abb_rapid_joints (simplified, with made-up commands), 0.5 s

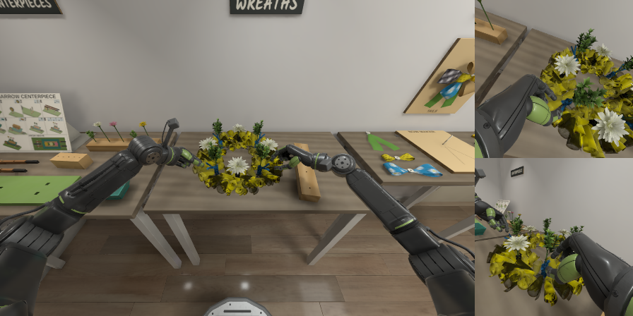R joints 37 45 -34 90 103 -40 -17, 563 -149 117, 11 70 -70, 80 36 49, 10, tips 15 29 124, 15 65 126, 6 43 74, -10 40 66, -22 39 60. L joints 53 46 -49 104 55 -66 95, 565 147 118, 12 -72 -68, -84 -44 31, 11, tips 15 -28 124, 15 -65 125, 7 -44 74, -10 -40 66, -22 -39 59. Torso joints 406. Base. Camera 107 0 543, 75 0 -66, 0 -100 0
T_ROB_R: MoveAbsJ [37.3,44.9,-33.6,90.5,103.4,-40.0,-16.9], v10, fine, tool0;
T_ROB_R: g_MoveTo 9.7;
T_ROB_R: Set_thumb [15.1,29.3,123.9];
T_ROB_R: Set_index [15.2,64.6,125.6];
T_ROB_R: Set_middle [5.9,43.3,74.2];
T_ROB_R: Set_ring [-9.8,40.2,66.0];
T_ROB_R: Set_little [-21.7,38.6,59.8];
T_ROB_L: MoveAbsJ [53.3,46.3,-49.2,103.9,54.8,-66.1,95.2], v10, fine, tool0;
T_ROB_L: g_MoveTo 10.9;
T_ROB_L: Set_thumb [14.7,-28.3,124.2];
T_ROB_L: Set_index [15.2,-64.8,125.1];
T_ROB_L: Set_middle [6.7,-43.7,73.9];
T_ROB_L: Set_ring [-10.1,-40.3,66.1];
T_ROB_L: Set_little [-21.8,-39.0,59.1];
Set_torso [406.4];
Set_base [0.0,0.0,0.0];

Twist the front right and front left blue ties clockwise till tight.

T_ROB_R: MoveAbsJ [46.5,28.3,-21.7,60.7,116.3,-82.1,-81.4], v300, fine, tool0;
T_ROB_R: Set_index [15.1,64.0,125.1];
T_ROB_R: Set_middle [5.8,43.2,74.0];
T_ROB_R: Set_ring [-9.9,40.2,65.8];
T_ROB_R: Set_little [-21.5,38.6,59.9];
T_ROB_L: MoveAbsJ [62.0,35.4,-48.8,92.1,62.1,-95.1,124.0], v100, fine, tool0;
T_ROB_L: g_MoveTo 11.1;
T_ROB_L: Set_thumb [14.7,-28.4,124.2];
T_ROB_L: Set_index [15.1,-64.9,125.1];
T_ROB_L: Set_middle [6.6,-43.7,73.6];
T_ROB_L: Set_ring [-10.1,-40.4,65.8];
T_ROB_L: Set_little [-21.6,-38.9,59.2];
